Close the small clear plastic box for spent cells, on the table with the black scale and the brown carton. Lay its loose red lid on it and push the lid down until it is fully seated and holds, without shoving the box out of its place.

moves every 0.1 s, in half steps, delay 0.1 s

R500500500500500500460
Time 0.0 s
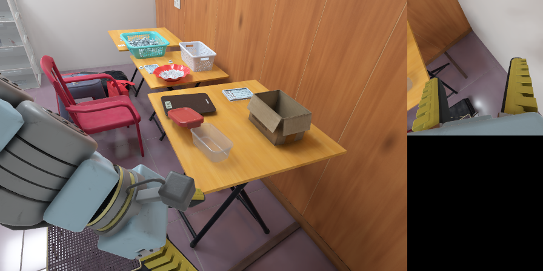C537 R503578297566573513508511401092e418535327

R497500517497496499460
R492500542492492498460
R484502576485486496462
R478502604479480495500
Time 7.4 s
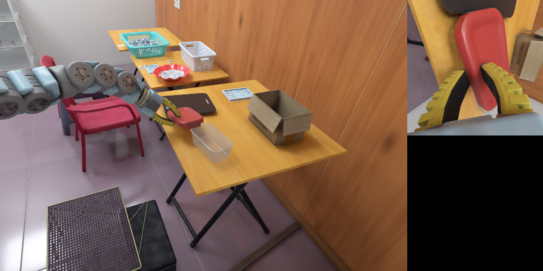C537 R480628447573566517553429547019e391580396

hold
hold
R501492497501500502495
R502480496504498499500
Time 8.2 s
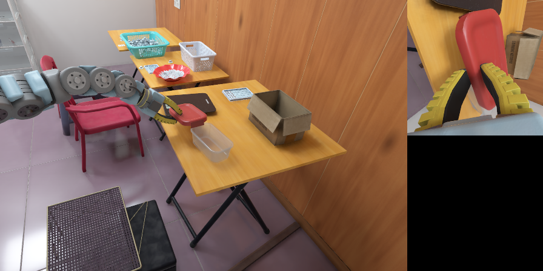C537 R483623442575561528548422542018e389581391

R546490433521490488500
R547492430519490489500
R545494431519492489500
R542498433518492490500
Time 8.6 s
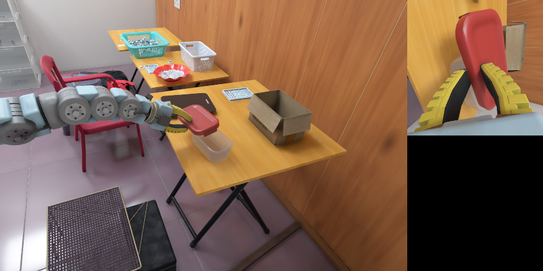C537 R493621427576550542539414532018e393587373

R535498445516492492500
R529498457516492494500
R517498472511496495500
R512500482505498497500
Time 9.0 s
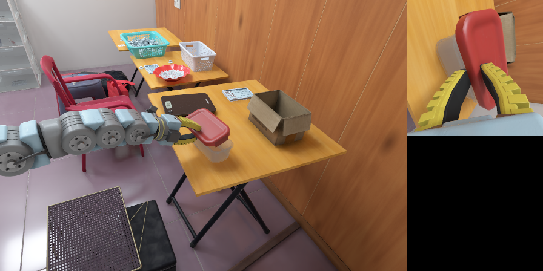C537 R500621415576540551533408524018e402592353

R505498497
R502498499502500499500
R500498500
hold
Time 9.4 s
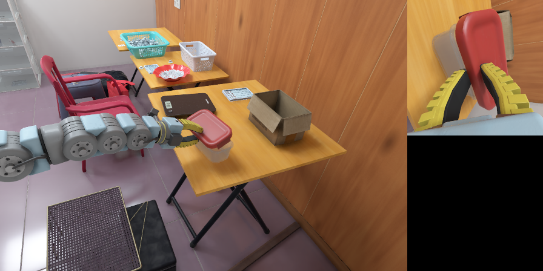C537 R501621414576538552531408522018e404592349

hold
hold
R500514500502500496500
R503526501506500494500
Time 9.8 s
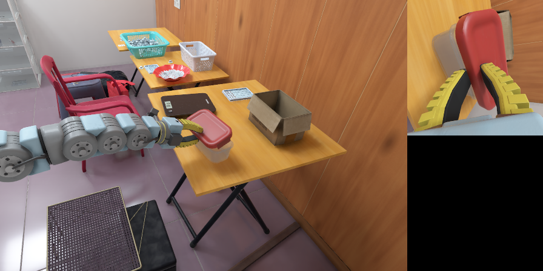C537 R501621414576538552531407522018e404592349

R503530501
R505524504
R508512509498500501500
R511506509496500505500
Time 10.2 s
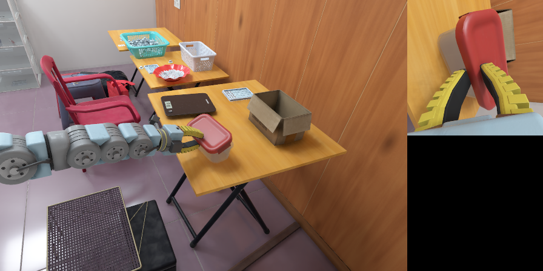C537 R502626414577535553529406520018e405593348

R511504505492500510500
R507504503490500517500
R504504502486500522500e524480510
R505502504484500523500
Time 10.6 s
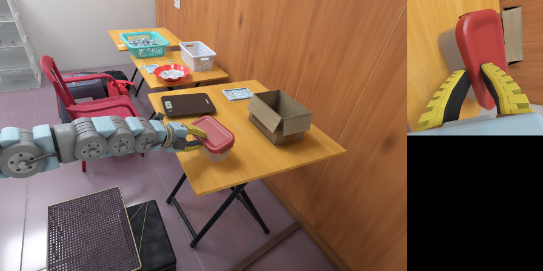C537 R504627416573545551537411526018e409592351

R505500504487500521500
R501500502488500518500
R500502500488500515500
R500502500490500514500
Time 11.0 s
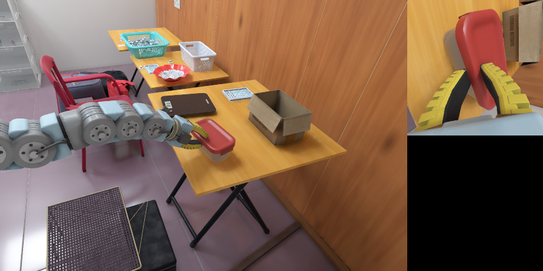C537 R505627416566560545549420534018e414587354

R497500499
R497500499
hold
hold
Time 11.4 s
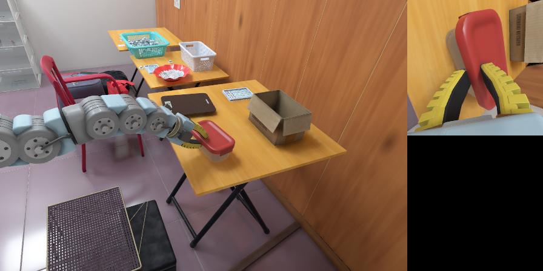C537 R505627416563565543553424537018e416586356

R500500500500500500518
hold
hold
hold
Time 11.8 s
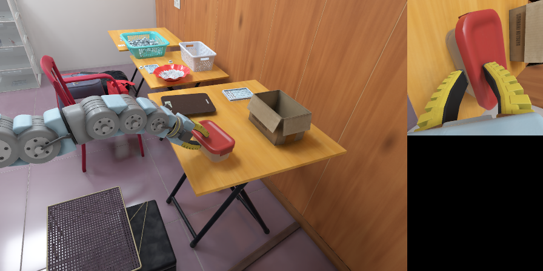C537 R505627416563565543553424537034e416586356

R499498498
R495484496
R491470494498500501485
R496458498498500504500
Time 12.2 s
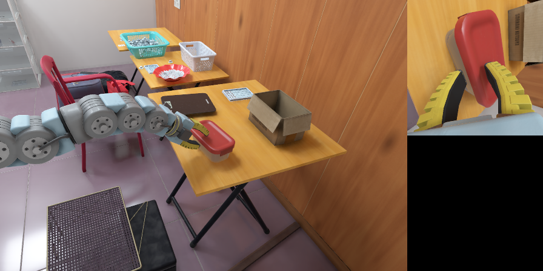C537 R504625415563565543553424537034e416585356

R508458504496500508467
R532468519493500512500
R548488532492500513500
R552504535492500510500
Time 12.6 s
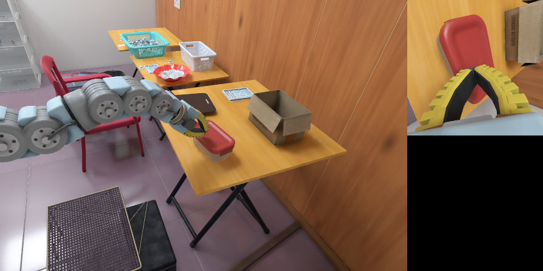C537 R507618418558570540558429540000e421581359

R542520527492500510500
R526524517
R513524508
R503524501
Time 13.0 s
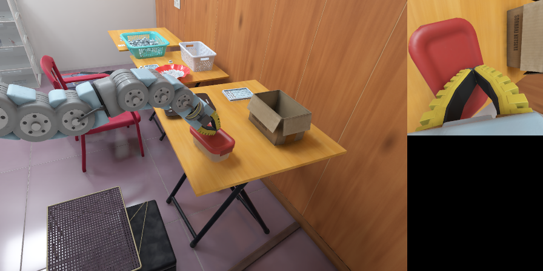C537 R515622424554575538562434543000e432576368

R502520499
R498524497
R498528497
R498526497
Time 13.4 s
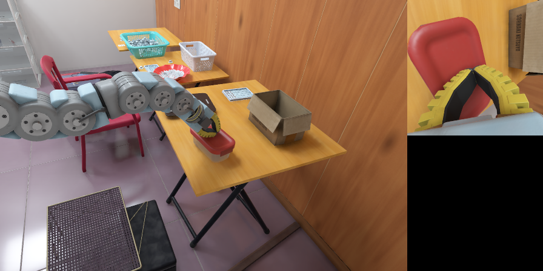C537 R516624424555575538561433542000e432576369

hold
hold
R497498495
R496472493498500501540
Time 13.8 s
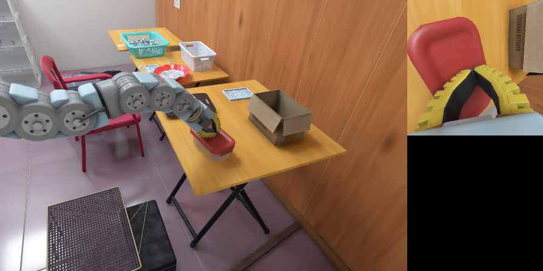C537 R516624424555575538562434543000e432576369

R493438493502500496540e497488481
R486412490506500491540
R466416477508500490540
R453426469509500489540
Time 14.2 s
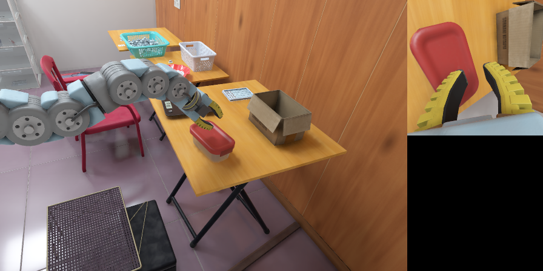C537 R512607421558571540559430540050e428574363

R454444468508500490540
R460462474504500492523
R471476481504500495500
R478486486
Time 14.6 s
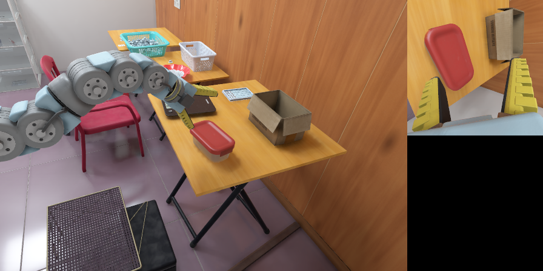C537 R504598415562566542554425538092e421576357

R487496492
hold
hold
hold
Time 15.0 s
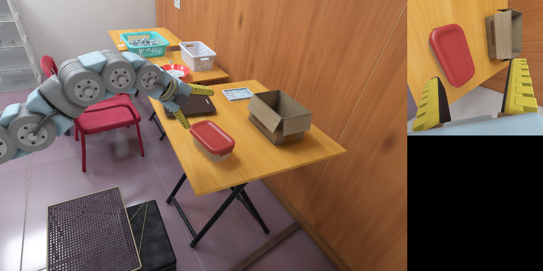C537 R501597414562566543554425537092e418576355

hold
hold
hold
hold
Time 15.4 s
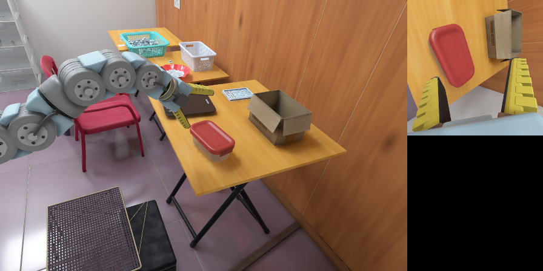C537 R501597414562566543554425537092e418576355

hold
hold
hold
hold
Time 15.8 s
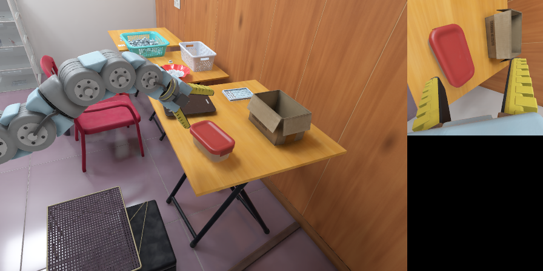C537 R501597414562566543554425537092e418576355

done
